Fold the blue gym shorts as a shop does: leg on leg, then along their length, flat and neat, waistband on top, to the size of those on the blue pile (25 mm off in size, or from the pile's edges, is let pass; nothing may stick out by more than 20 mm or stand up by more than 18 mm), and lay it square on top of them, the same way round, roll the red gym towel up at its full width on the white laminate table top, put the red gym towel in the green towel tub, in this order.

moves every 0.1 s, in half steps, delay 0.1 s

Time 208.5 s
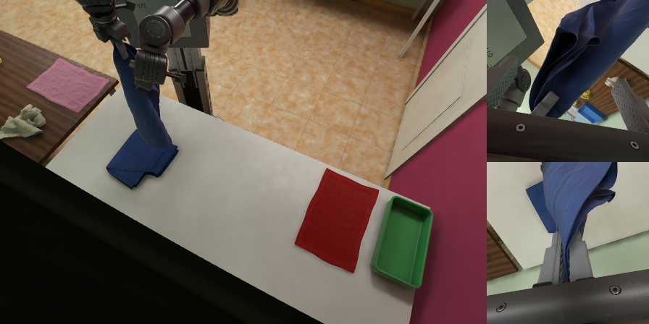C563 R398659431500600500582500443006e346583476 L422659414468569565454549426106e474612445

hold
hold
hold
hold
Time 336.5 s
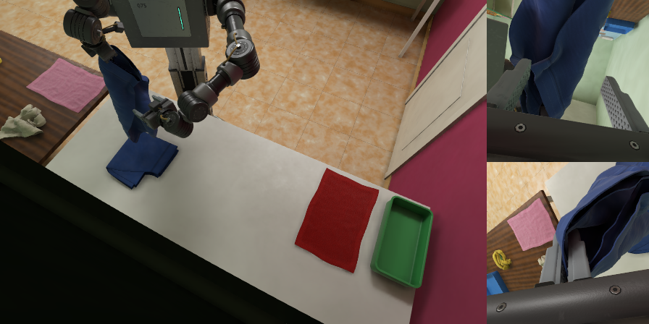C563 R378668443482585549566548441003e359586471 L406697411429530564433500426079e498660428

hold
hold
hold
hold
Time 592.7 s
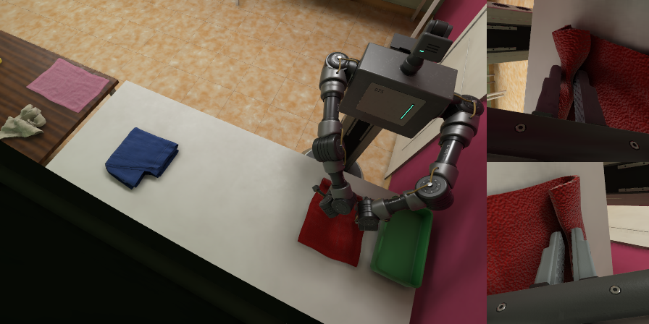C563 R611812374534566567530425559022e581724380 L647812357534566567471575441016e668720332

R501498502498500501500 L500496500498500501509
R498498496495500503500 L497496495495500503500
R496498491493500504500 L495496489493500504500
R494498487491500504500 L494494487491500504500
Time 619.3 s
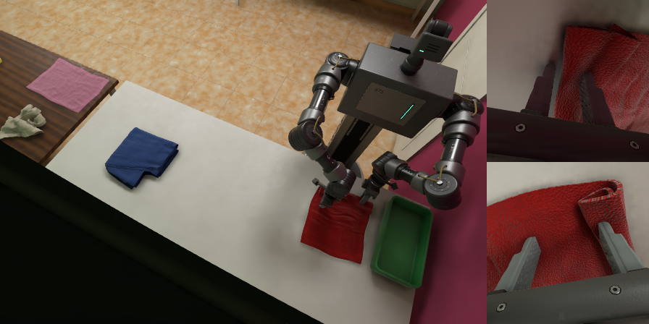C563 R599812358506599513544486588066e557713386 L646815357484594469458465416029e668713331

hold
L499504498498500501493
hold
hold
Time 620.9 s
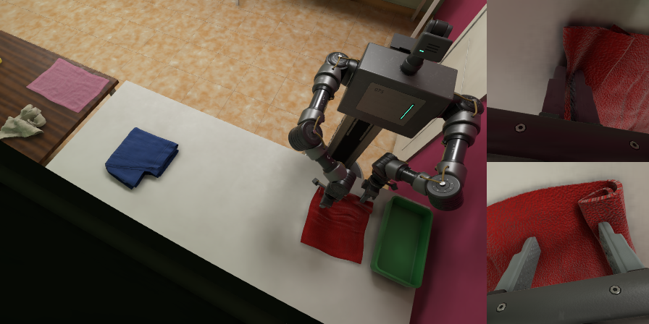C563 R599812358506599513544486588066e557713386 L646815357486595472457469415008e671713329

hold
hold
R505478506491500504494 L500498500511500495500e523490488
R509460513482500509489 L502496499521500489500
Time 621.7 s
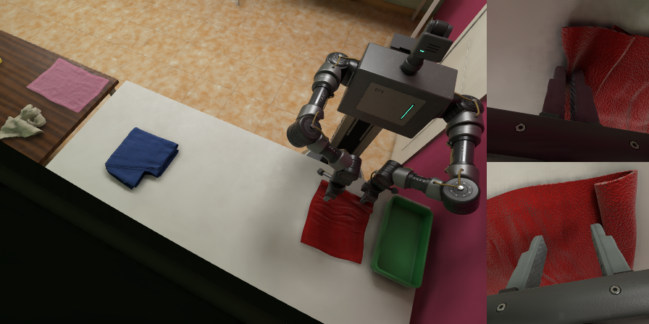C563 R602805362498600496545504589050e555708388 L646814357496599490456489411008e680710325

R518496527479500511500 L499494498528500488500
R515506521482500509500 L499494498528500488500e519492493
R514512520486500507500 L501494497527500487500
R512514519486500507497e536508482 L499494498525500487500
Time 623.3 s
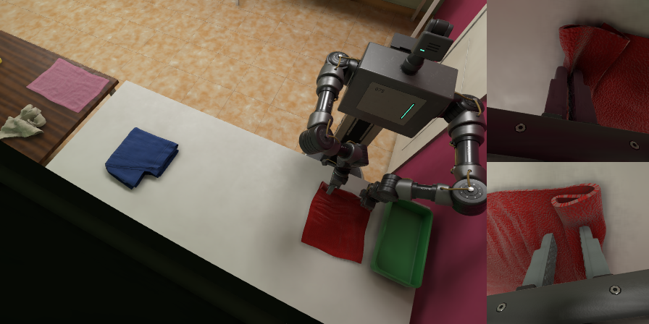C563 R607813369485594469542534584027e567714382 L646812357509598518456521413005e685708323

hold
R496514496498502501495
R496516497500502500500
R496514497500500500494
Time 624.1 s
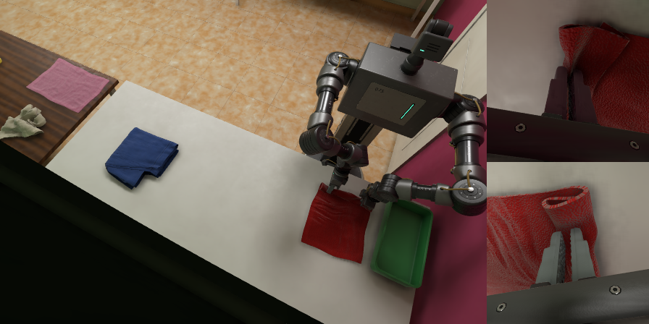C563 R607814369485594470542534584008e567715382 L646812357509598518456521413005e685708323

hold
hold
hold
hold
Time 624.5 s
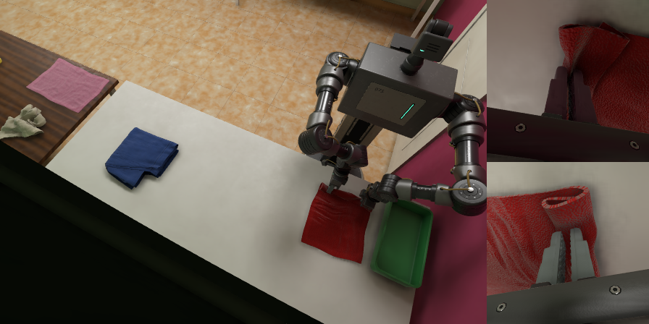C563 R607814369485594470542533584008e567715383 L646812357509598518456521413005e685708323

R498512501502500499500
L499502498
hold
hold
hold
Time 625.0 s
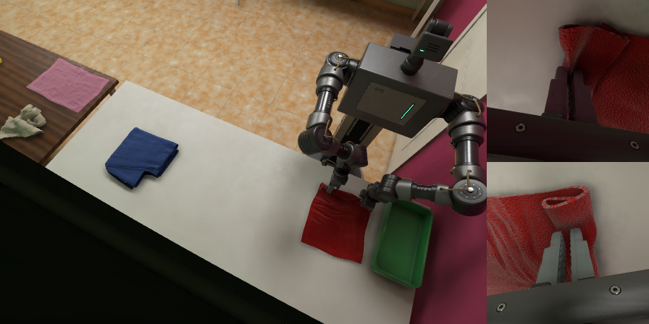C563 R607814369486594470542533584008e566715383 L646812357509598519456521413005e685709323

R498496501
R500480504502500499512
R501464506e511452495 Le498500501
R503458510500500500521e525432492 L500500500
R504468509e521450494
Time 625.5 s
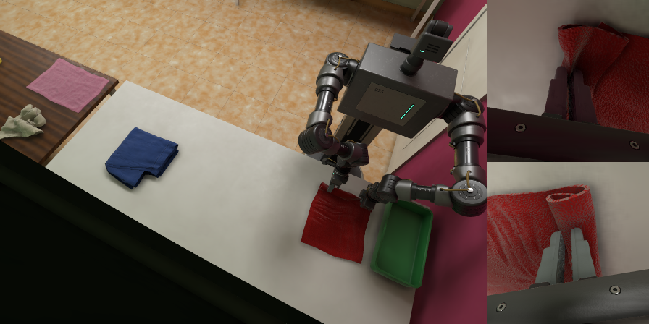C563 R607809370486595471543532585022e569706382 L646812356509598519456521413005e685709323

R506484508500500500511
R504494507
R502498508500500500510
R504496507
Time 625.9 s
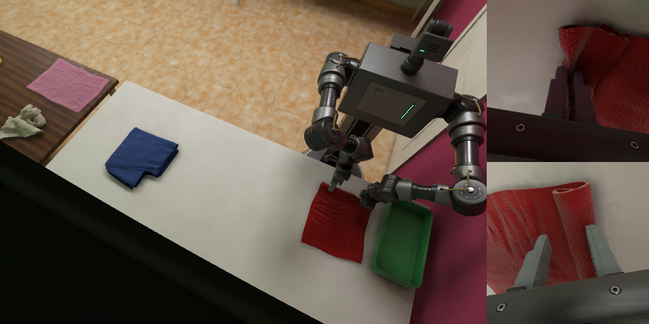C563 R608806372486595471542533584046e570704381 L646812357509598519456521413005e685708323

R504496507
hold
R501500502
R500500500
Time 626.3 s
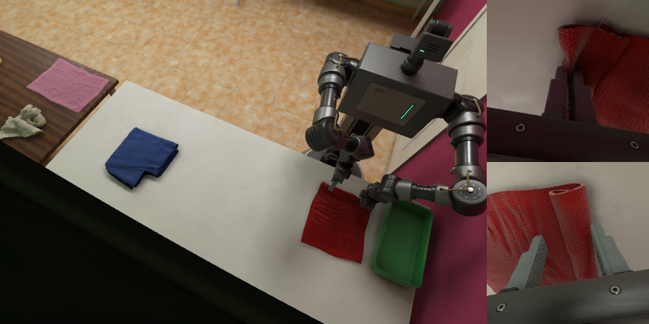C563 R608805373486594471542533584050e571703381 L646812357509598519456521413005e685708323

hold
hold
R504518507498500501496
R506534513
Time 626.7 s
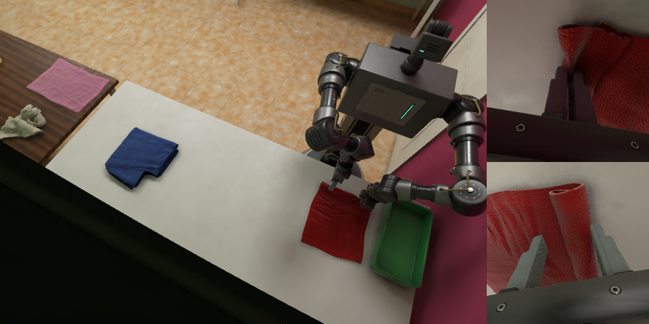C563 R608805373486594470542533584050e571703381 L646812357509598519456521413005e685708323

R505538511498500501500
R502528504
R501524502
R500522500500500500493
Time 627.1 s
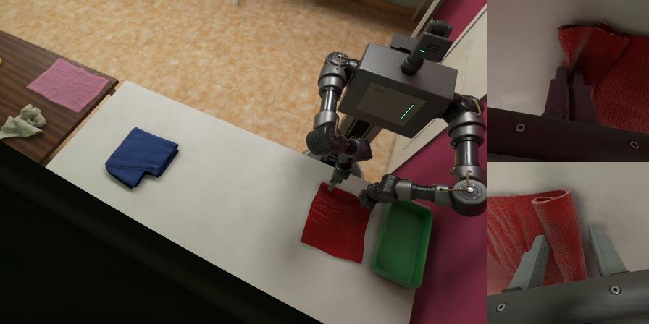C563 R609813375485594470542534584046e573711380 L646812357509598519456521413005e685708323

R499516498498500501500
R498508496498500501494
R498504496498500501500
R498502496498500501500
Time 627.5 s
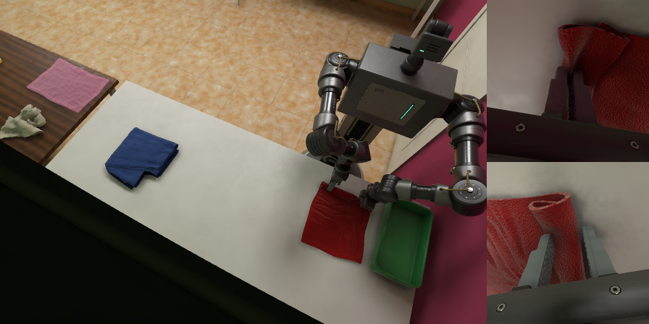C563 R609815374485594469542535584033e573713380 L646812357509598519456521413005e685708323

R498502496498500501490
R498504496498500501490
R500502500500500500503
hold
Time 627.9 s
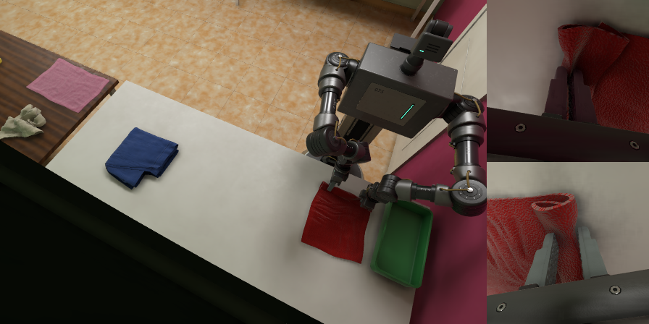C563 R609815374484593468542536584024e574713380 L646812357509598519456521413005e685709323

R501502502500500500495
hold
hold
hold
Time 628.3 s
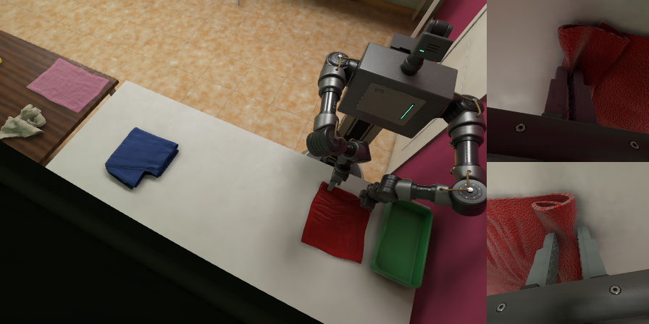C563 R609815374484593468542536584020e574713380 L646812357509598519456521413005e685708323

R500500500500500500492
R501502502
R499502503502500499492
R500504504502500499494
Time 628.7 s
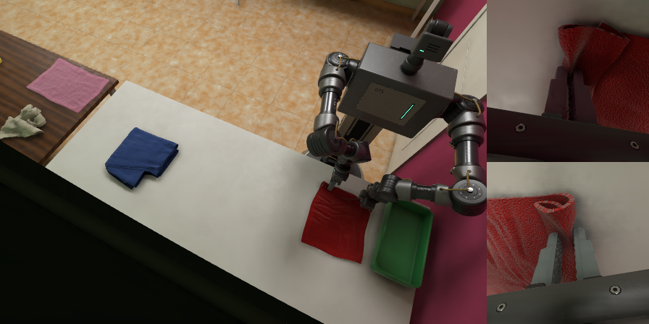C563 R609815374484593468542536584011e574713380 L646812357509598519456521413005e685708323

R500504504504500498495
R502504504504500498495
R502502504505500497494
R502502504504500498495
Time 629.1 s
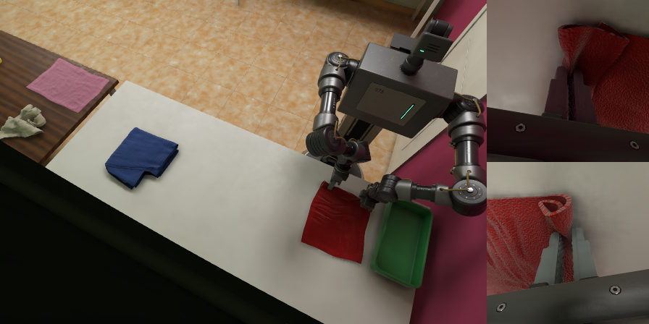C563 R609814375485594470542534584009e573713380 L646812357509598519456521413005e685709323

R502504504504500498495
R501504502502500499495
R501504502502500499495
hold
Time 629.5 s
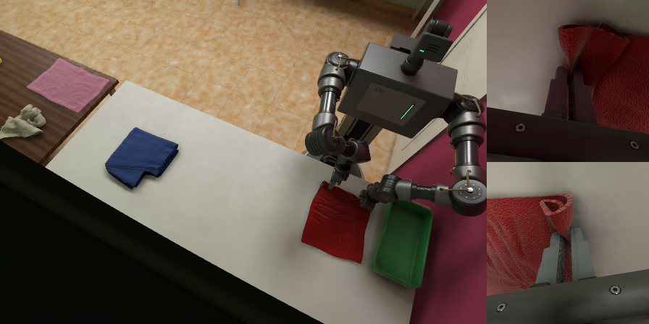C563 R609814375485594470542533585009e573713381 L646812357509598519456521413005e685709323

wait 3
R504500512514502493500 L501502502
R507496519529502486500 L503504505
R508496521534500483500 L504504507
R508498516532500484500 L503502505
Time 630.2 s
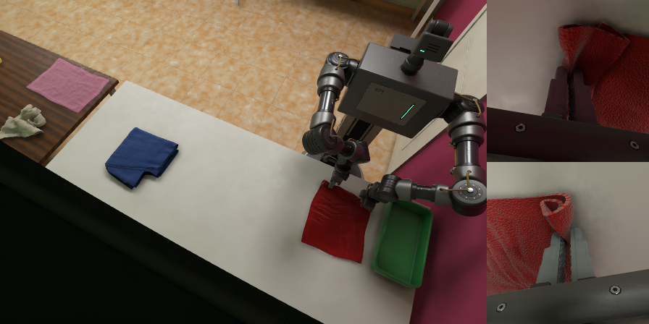C563 R610813377491598482544520587008e565712383 L646813357509598519456521413005e685709323

R510500515530500485500e466496513 L503500505
R509498513530500485500 L503500505
R504494507530500485500 L501496502505500497500
R499490498530500485500 L499490498511500495500
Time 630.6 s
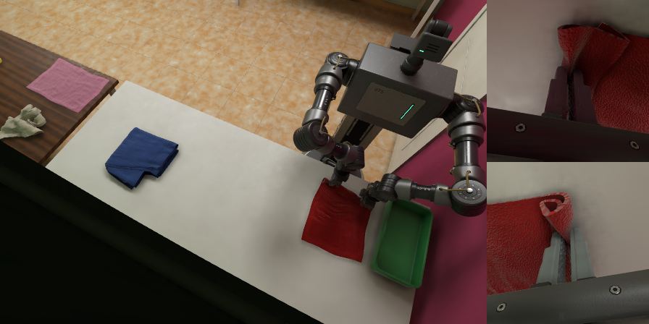C563 R612813380501600502545498589007e559711385 L647813358509598519456521413005e685709323

R495486494530500485500 L498486496513500494500
R496484491529500483500 L498486496514500493500
R496484487531500482500 L496488493521500489500
R492488484536500482500 L494488487527500487500
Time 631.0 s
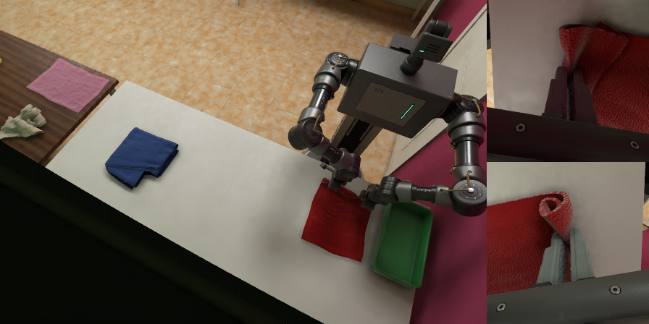C563 R611810378512597523543474586007e556711387 L647810357514595528457531415005e685709323

R489490479538500483500 L492490484530500485500
R487492479538500481500 L491492482532500484500
R489496479536500482500 L491498482532500484500
R489502479532500484500 L490504480529500483500
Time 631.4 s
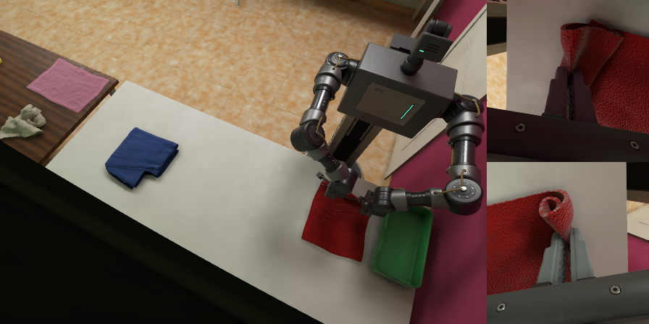C563 R609808375522587544539451578007e560713385 L645808355522586545461550423005e680710325

R488508477529500486500 L492508479528500484500
R488508477527500487500 L490508480525500487500
R494502483516500492500 L492504488517500494500
L496500496
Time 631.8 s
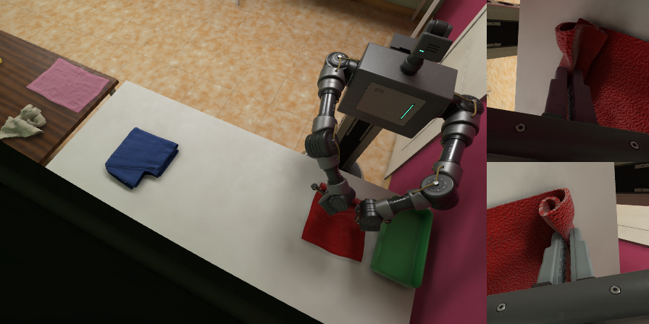C563 R606810370531571563532430564007e580720379 L643810350531572562468570436005e664717334

R500498500
hold
hold
hold
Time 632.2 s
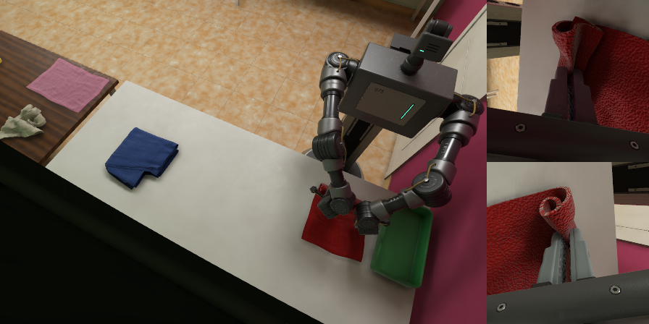C563 R606809369532571563532429563007e580720379 L643809350532571563468571437005e663717334

R497504495496500502500 L496504493496500502500
R494506487493500504500 L493506486491500504500
R492508484489500505500 L490508480489500505500
R492508484489500505500 L490508480489500505500
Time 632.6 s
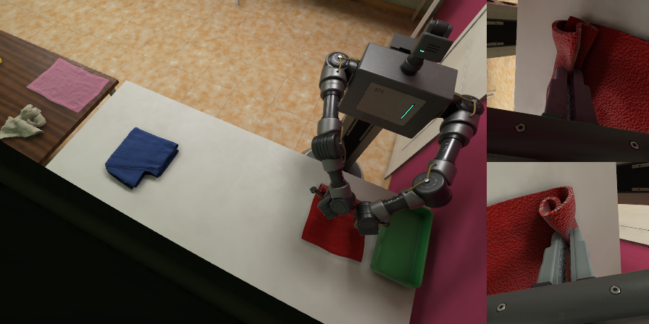C563 R606810368531573561532431565007e580720379 L642810348531573561467568435005e664717334

R494510487491500504500 L492510484491500504500
R495510489495500503505 L494508487493500504510
R497506495496500502500 L496504493496500502505
R499500498496500502510 L499500498496500502513
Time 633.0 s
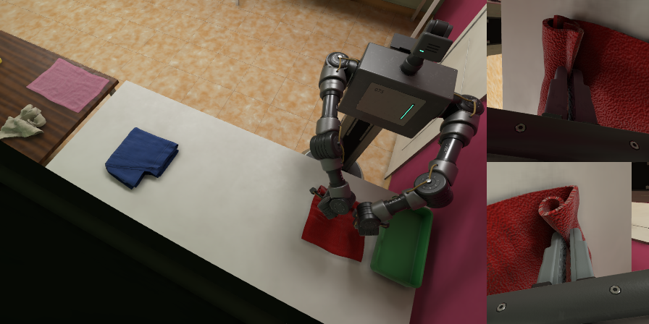C563 R604812365528577557534437569012e579720380 L640812345528578556465563431008e664717333

R501496502496500502500 L501498502496500502500
R501496502496500502509 L501496502496500502515
R501496502496500502500 L501496502496500502500
R500496500496500502503 L500496500496500502503
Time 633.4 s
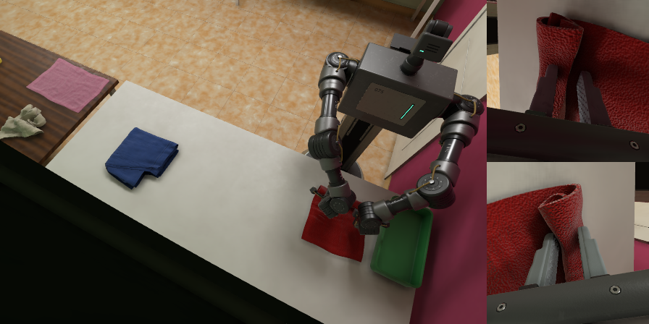C563 R604811365527579555535439571026e576719380 L640811345527579555464561429026e667716332

R497496495493500504500 L497498495493500504500
R494498487487500506503 L495498489487500506503
R490498485484500508500 L493496486484500508500
R492498484486500507500 L493496486486500507500
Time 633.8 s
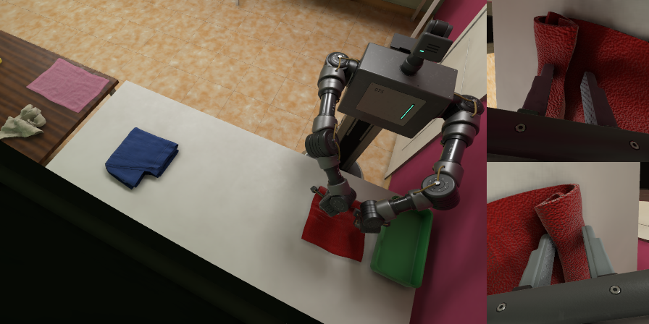C563 R603811363525583550537445574032e572716381 L639811343525583549462555426032e670713330

R495498489491500504500 L496498491491500504500
hold
hold
hold
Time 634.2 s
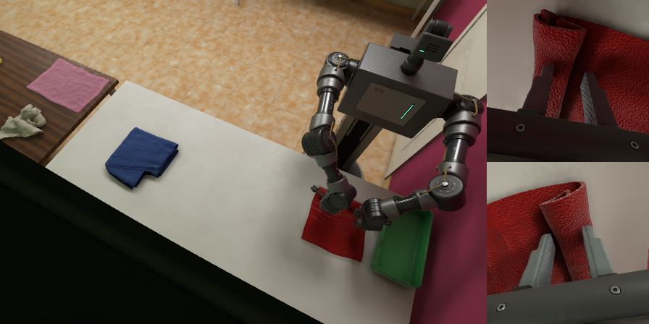C563 R602811361522587545539450577032e570715381 L639811342522587545461550423032e672712329

hold
hold
hold
L501498502
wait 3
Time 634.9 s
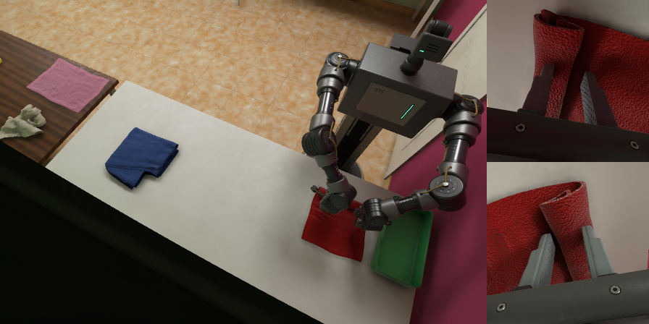C563 R602811362522586545539450577032e570715381 L639810342522587545461550423032e672712329

R496486497486500507508 L500486500486500507508
R493474495473500513515 L502474499473500513515e551456477
R496472500468500516500 L503474505468500516500
R504484507471500514521 L505484511471500514509
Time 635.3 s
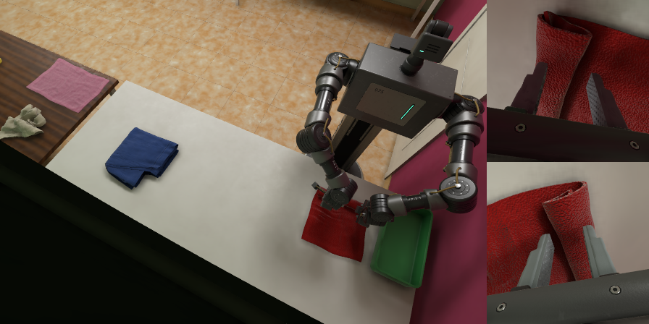C563 R601807361517592535541462583042e564711383 L639807342517592534458538417047e677708326

R505490511473500513500e466476513 L506492513473500513500
R504492509472500512507e473476513 L504492509473500513508
R505492511472500512500 L505492511475500513500
R506492513475500513507 L506490513475500513506
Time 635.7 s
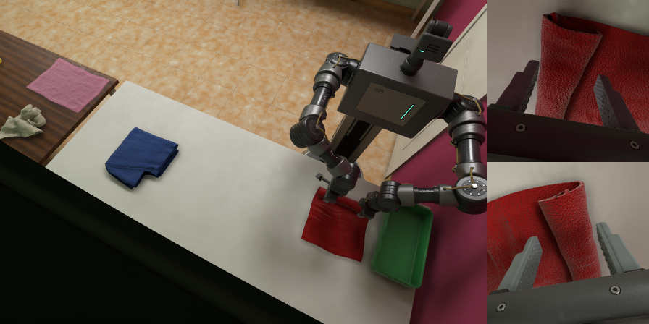C563 R603805363507599513544486589062e556705387 L640805344507599513455515412063e685702324

R506496513475500513500 L506496513475500513500
R508500512475500513507 L506502513473500513507
R506504513475500513500 L507504510473500513500
R505504511475500513500 L505504511477500512500e481496507
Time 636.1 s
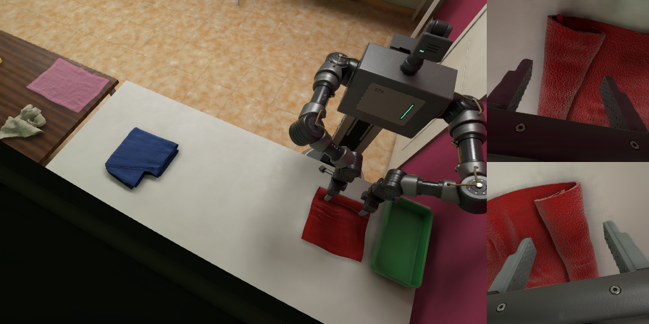C563 R604805365497600495545506589076e557704387 L641805347497600494455494411076e686701323

R504502507484500508500 L502502508486500507500
L500500504
L500500500498500501500
hold
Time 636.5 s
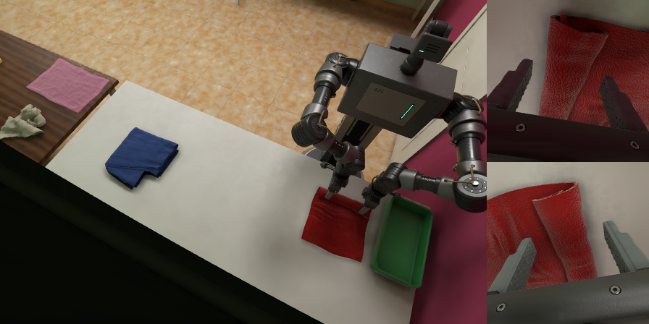C563 R604805366494599488544514589076e559704386 L642805348494599487456486412076e684701324

hold
hold
R496524497496500502504 L500524500496500502504
R495546494493500504500 L498544496495500503500
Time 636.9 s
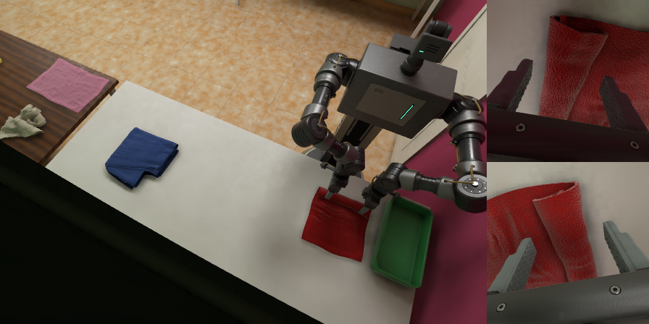C563 R604806366494599487544515588077e559705386 L642807348493599486456485412076e683702324

R496544491493500504500 L500544496495500503500
R496526491495500503500 L496524493495500503500
R497514495495500503500 L498514496495500503500
R497510495495500503500e504504496 L498510496495500503500
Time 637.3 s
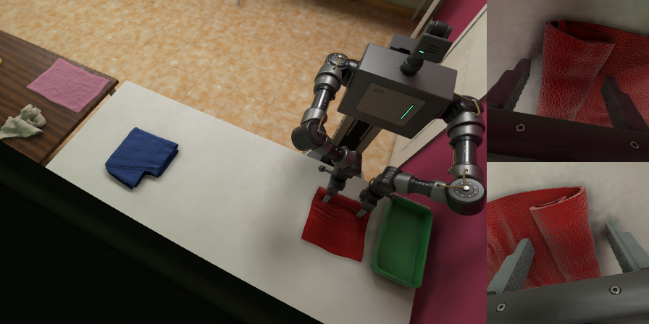C563 R603813364491598483544519588080e560711385 L641813347491598483456481412080e682708324

R496506491e504500498 L496508493
R494502487498500501500e500498500 L493502486496500502500
R493500486498500501500e500496500 L492500484
R493498486496500502500 L493498486498500501500
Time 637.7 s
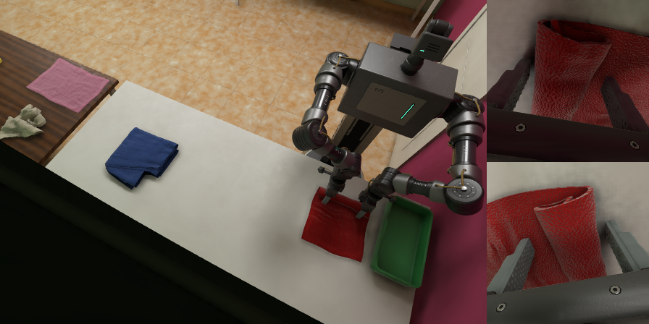C563 R602814362490598481544521587080e560710385 L640814344490598481456478413080e682709324

R492496484 L493496486
R493492486 L492490484
R494488487 L493488486
R496486493 L495486489
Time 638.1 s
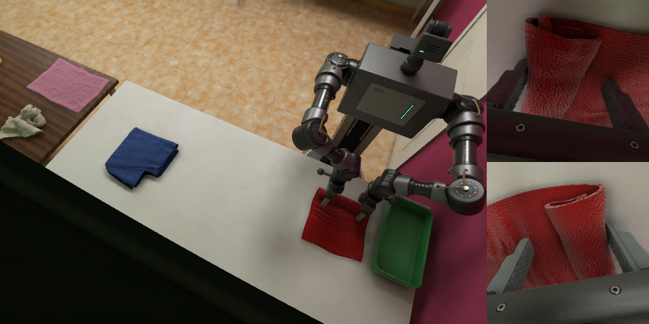C563 R601813359490597480544523587080e560709385 L639813341490598480456478413080e683707324

R497486495 L496486493
R497486495 L496486493
R496486491502500499500 L496488491
R495486489 L495488489
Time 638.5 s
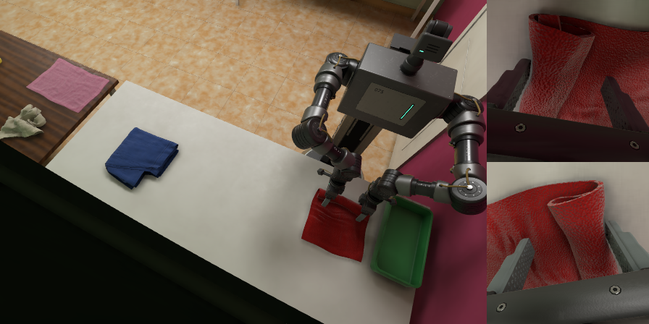C563 R600810358490598480544522587080e559707385 L638810340490597480456478413080e684705324

R494488487502500499500 L494486487502500499500
R494488487502500499500 L493486486504500498500
R493490486504500498500 L492490484504500498500
R493492486504500498500 L492494484504500498500
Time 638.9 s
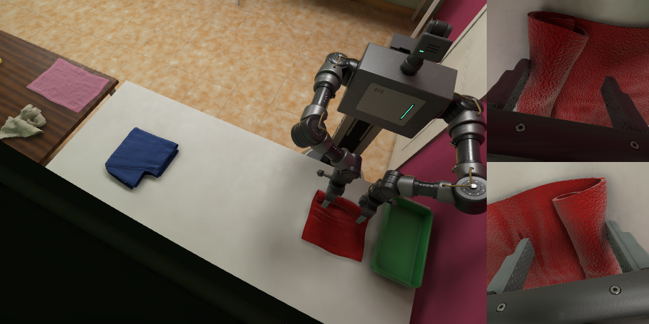C563 R599808355491598482544520588080e558705386 L636807337491598482456480413080e685703324

R492494484504500498500 L492494484504500498500
R493494486504500498500 L493494486504500498500
R496496491 L496496491
R498498496502500499500 L498498496
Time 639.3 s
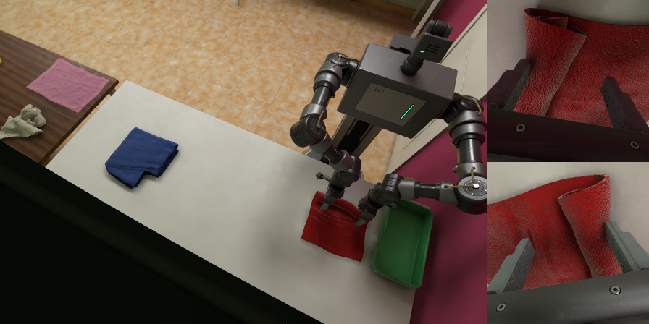C563 R597806353492598484544518588080e558704386 L635807334492598484456482412080e685703324

R500500500
hold
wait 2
R496500493502500499500 L496500493502500499500e498494501
R492500484504500498500 L492500484504500498500e498492501
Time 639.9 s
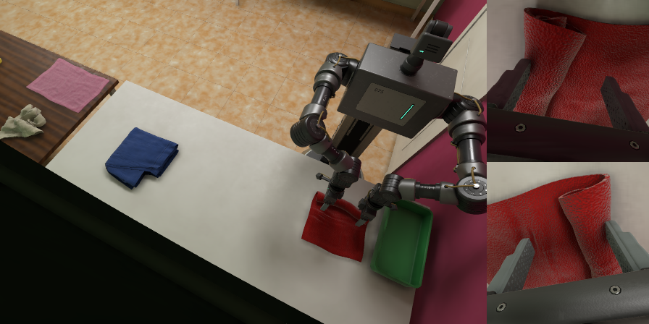C563 R597806352492599485544517588080e558704386 L635806334492599485456483412080e685702324

R490500480504500498500 L489498479505500497500
R490500480504500498500 L490500480505500497500
R490500480505500497500 L488502481505500497500
R490502480505500497500 L491504482505500497500
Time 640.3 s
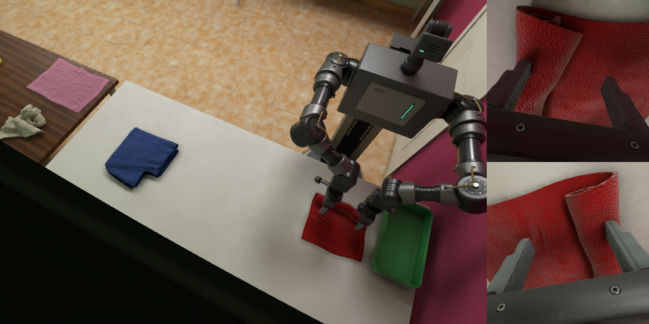C563 R595807348494599489544513589080e558705386 L633807329494599488455487411080e684702324

R490506480505500497500 L490506480505500497500
R490508480507500496500 L490506480505500497500
R491508482507500496500 L491508482507500496500
R491508482505500497500 L492510484507500496500
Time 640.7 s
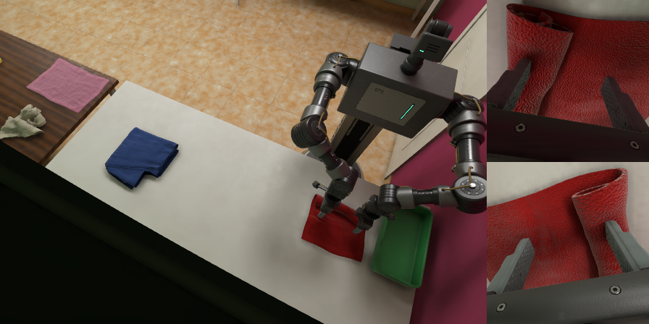C563 R593808344496600493545508589080e559706386 L631808325497600493455492411080e683703324

R492510484505500497500 L492512484505500497500
R493510486505500497500 L492510484505500497500
R496508491
L498502496
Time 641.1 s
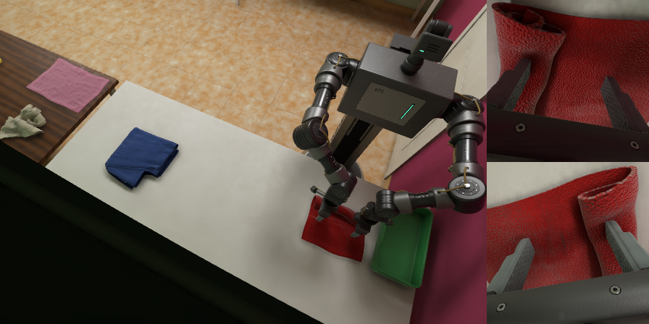C563 R592810341498600497545503589080e561708385 L629810322499600497455497411080e681705325

R499500498500500500500
R500500500
hold
hold
hold
